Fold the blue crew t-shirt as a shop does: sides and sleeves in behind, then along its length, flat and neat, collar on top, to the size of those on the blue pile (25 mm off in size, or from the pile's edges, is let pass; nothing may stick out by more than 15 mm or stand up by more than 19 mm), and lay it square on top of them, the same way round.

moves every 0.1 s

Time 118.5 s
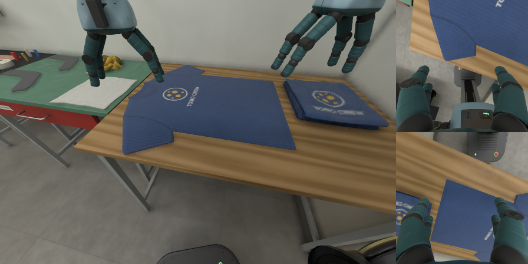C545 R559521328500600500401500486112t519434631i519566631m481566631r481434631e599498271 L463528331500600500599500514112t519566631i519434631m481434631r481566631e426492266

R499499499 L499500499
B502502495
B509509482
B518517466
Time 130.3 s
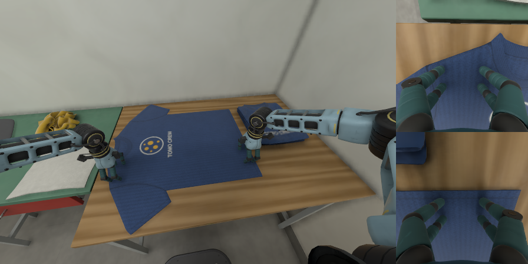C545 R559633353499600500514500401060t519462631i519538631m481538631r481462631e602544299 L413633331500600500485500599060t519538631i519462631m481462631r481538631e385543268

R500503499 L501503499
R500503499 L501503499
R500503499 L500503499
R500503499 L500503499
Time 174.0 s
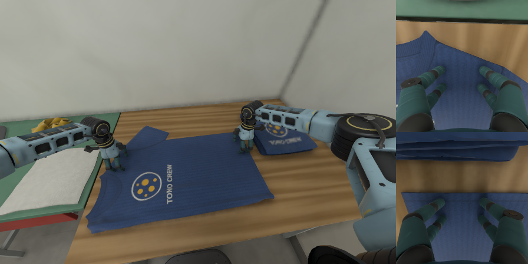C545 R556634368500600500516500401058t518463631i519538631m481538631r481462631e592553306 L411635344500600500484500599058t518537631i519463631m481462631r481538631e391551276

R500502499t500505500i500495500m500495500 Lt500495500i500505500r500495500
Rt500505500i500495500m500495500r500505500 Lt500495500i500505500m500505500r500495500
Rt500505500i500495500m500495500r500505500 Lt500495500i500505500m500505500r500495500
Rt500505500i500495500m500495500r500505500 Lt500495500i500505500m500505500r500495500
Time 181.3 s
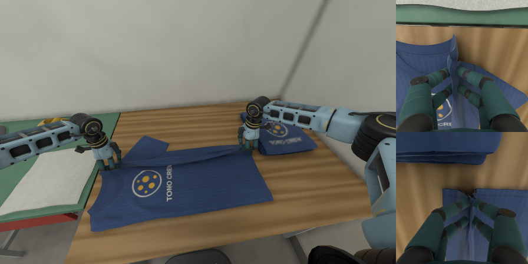C545 R557625360500600498517498401002t519506628i519524630m481522629r481505627e600549301 L412625336501600498484502599000t518496628i519479630m481481629r481498627e385547269

R503483484498500499500 L501483484
R503482484 L501483484498500500500
R503482483498500499500 L502482483
R503482483497500500500 L502482482497500500500
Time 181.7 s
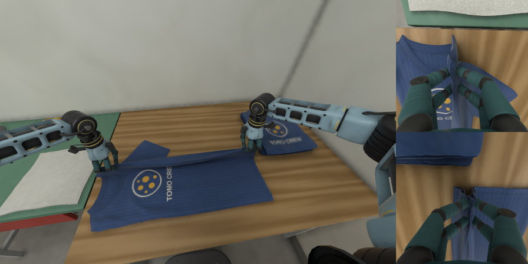C545 R558620355501600497517497401002t519506628i519524630m481522629r481505627e603547298 L413620331501600497484503599000t518496628i519479630m481481629r481498627e383545265

R503482482497500500500 L502482481
R503481481497500500500 L502481480497500499500
R503481480 L502481480
R503480480497500500500 L503481480497500499500
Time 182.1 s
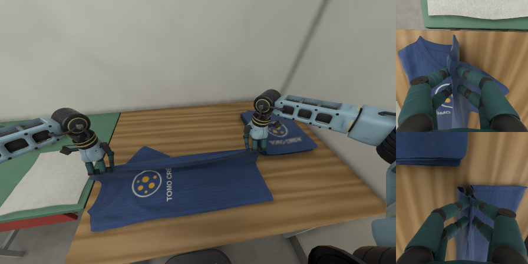C545 R559614349501600494516494402002t518506628i519524630m481522629r481505627e607545295 L413614325501600495484506599000t518496628i519479630m481481629r481498627e380543260

R504480480 L502480480497500500500
R504480480497500499500 L503480480497500500500
R504480480497500499500 L503480479497500500500
R503480479497500499500 L503480479497500500500
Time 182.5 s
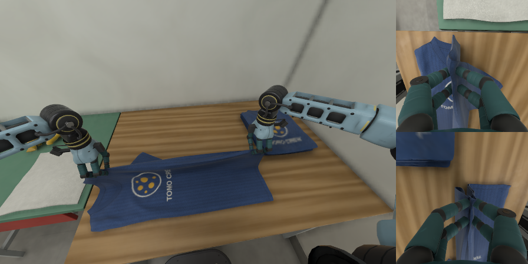C545 R560608343502600492516492402002t518506628i519524630m481522629r481505626e610543291 L414608319502600492484508598000t518496628i519479630m481481629r481498627e379542256

R503479480497500500500 L502480479497500500500
R503479480497500500500 L502479480497500499500
R504479480497500500500 L502479479497500499500
R503479479497500500500 L502479479e497493488
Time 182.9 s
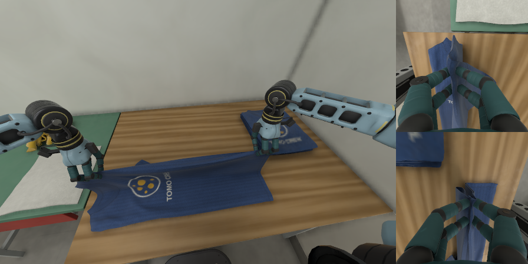C545 R561601337501599489516489402002t518506628i519524630m481522629r481506626e613542288 L415601312502599489484511598000t518496628i519479630m481481629r481498627e377541252

R504479480497500499500r500522483 L502479479497500500500e497494489
R504479480497500499500 L503479480497500500500
R503480480497500499500 L503479480497500500500
R503481480497500500500 L503480480497500499500
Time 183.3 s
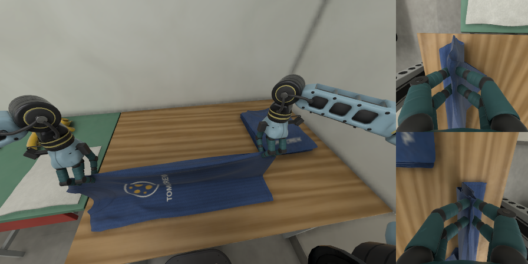C545 R562595331502599487516486402002t518506628i519524630m481522629r481506626e615541285 L416595306502599487484513598000t518496628i519479630m481481629r481498627e376540248

R503481480497500500500 L502481480497500499500
R503481480497500500500 L502482480497500500500
R503482480497500499500 L502483480497500500500
R503483480497499499500 L503483480497500500500
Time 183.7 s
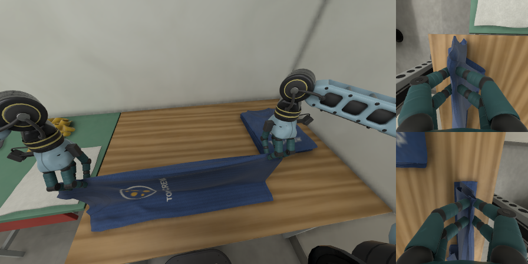C545 R563589325502599484516484403002t518506628i519524630m481522629r481506626e617541281 L416589300503599484484516597000t518496628i519479630m481481629r481498627e375540244

R503484481 L503483480
R503485480497500500500 L503484480497500499500
R503485481497500500500 L502485480
R503486481497500500500 L502486481497500500500
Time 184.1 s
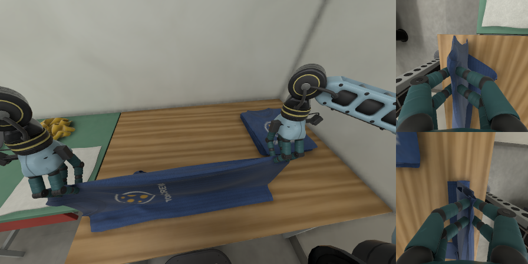C545 R563584319503598482516482403002t518506628i519524630m481523629r481506626e619541279 L417584294503598482484518597000t518495628i519479630m481481629r481498627e374540241

R503486482497500499500 L502487482497500500500
R503487482 L503488483
R503488483498500499500 L502488483498500499500
R503489483498500500500 L502489483498501500500
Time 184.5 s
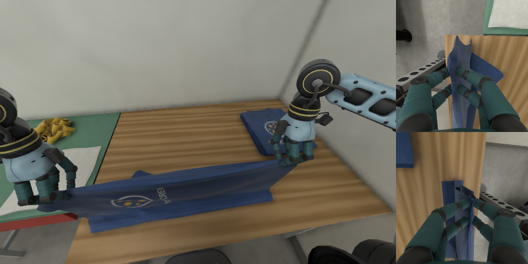C545 R564580313503598480516479403002t518506627i519524630m481523629r481506626e620541276 L418581289503598480484520597000t518495628i519479630m481481629r481498627e374541238

R503489484498500500500 L502489483498501500500
R503490485497500500500 L502490485498500500500
R502491486 L502491486498500499500
R502491487 L502491487498500499500
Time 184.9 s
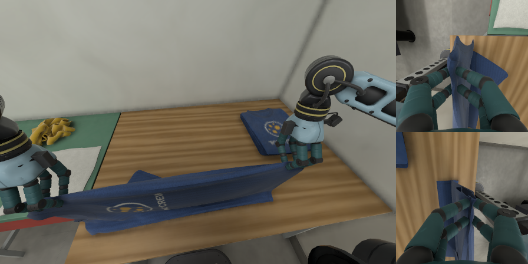C545 R565577309503597478516477404001t518506627i519524630m481523629r481506626e621541274 L419578284504598478484522596000t518495628i519479630m481481629r481498627e373541236

R502492487 L502492487
R501494491499500500500 L501494490498500500500
R501497494
hold
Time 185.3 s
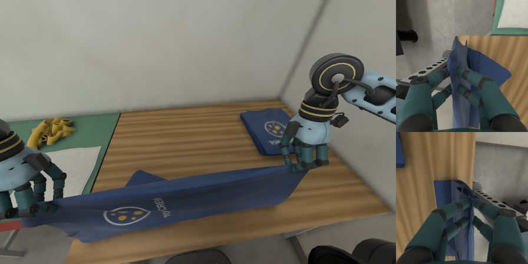C545 R565576306503597477516477404001t518506627i519524630m481523629r481506626e621541273 L419576282504597477484524596000t518495628i519479630m481481629r481498627e373541235

hold
hold
hold
hold
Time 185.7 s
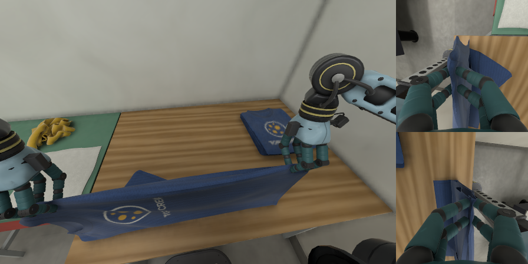C545 R565576306503597477516476404001t518506627i519524630m481523629r481506626e622541273 L419576282504597476484524596000t518495628i519479630m481481629r481498627e373541235

hold
hold
hold
hold
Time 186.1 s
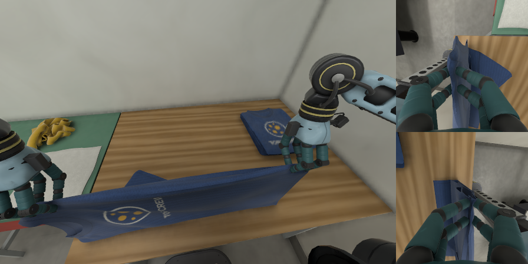C545 R565576306503597477516476404001t518506627i519524630m481523629r481506626e622541273 L419576282504597476484524596000t518495628i519479630m481481629r481498627e373541235

hold
hold
hold
hold
hold
hold
hold
hold
hold
hold
hold
hold
Lm500528486
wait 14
R500501497 L501502497
R501503496499500499500 L501504495
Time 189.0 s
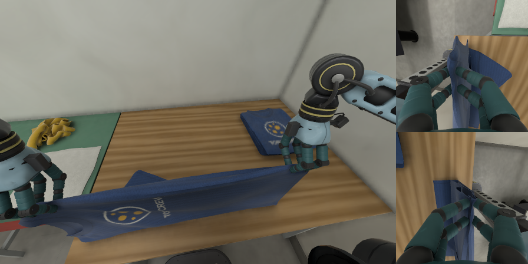C545 R565576306503597477516476404001t518506627i519524630m481523629r481506626e622541273 L419576281504597476484524596000t518495628i519479630m481481629r481498627e373541234

R501506495 L501505494499500500500
R501507495 L501506494
R500508496499499500500 L501507495
R500508497498499500500 L501508495499500500500
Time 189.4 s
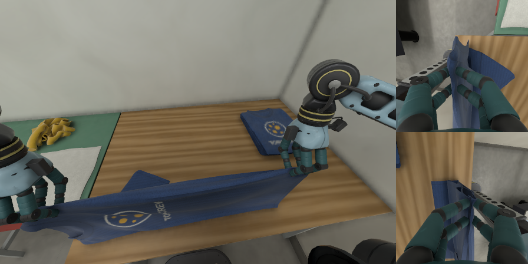C545 R565578305504597475516475404001t518506627i519524630m481523629r481506626e622542272 L419578280504597475484525596000t518495628i519479630m481481629r481498627e373542233

R500508498 L501508496
R500508498m500471487 L500509498499500500500
R500509500499500500500 L500509500499500500500
R500510502499500500500 L500510502498500500500
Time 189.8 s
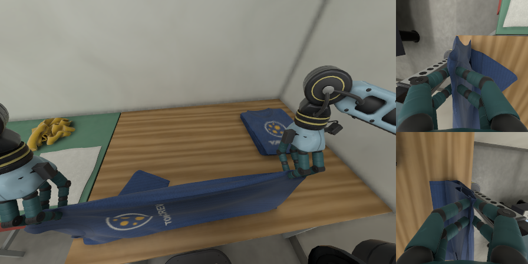C545 R565581305504596474516473405001t518506627i519524630m481523629r481506626e622542272 L419581280504597474484526595000t518495628i519479630m481481629r481498627e373543233

R500510505 L499510505
R499511507498500500500 L499511507
R499511509e496496507 L498511509499500500500
R499512511498500499500 L498512511499500500500i500531485
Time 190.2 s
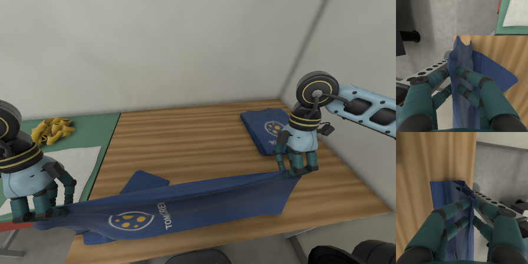C545 R565585307504596472516471406001t518506627i519524630m481523629r481506626e621542274 L419585282504596472484528595000t519495628i519479630m481481629r481498627e373543235

R499512514 L498512514498500500500
R498513516499500499500 L498513516e502494514
R497514518499500500500 L498513518498500500500
R497514518498500500500 L497514518
